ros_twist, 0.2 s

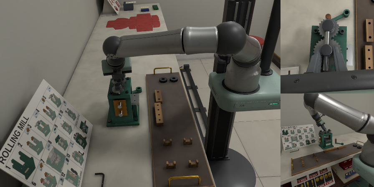R 100 -554 216, -54 -7 -84, -11 99 0, 22. Base. Camera 973 -439 718, -83 -3 -56, 1 100 -7

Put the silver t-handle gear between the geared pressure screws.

twist: {linear: {x: 0.000, y: 0.000, z: -0.005}, angular: {x: 0.00, y: 0.00, z: 0.00}}
gripper: {position: 0.034}
cmd_vel: {linear: {x: 0.000, y: 0.000}, angular: {z: 0.00}}
